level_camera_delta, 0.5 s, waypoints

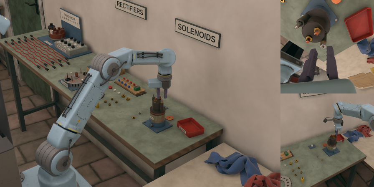R 104 898 1613, -1 100 -1, 99 1 13, 22. Camera 1080, 0 48 88, 100 1 0

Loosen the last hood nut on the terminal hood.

R497518500500500500500
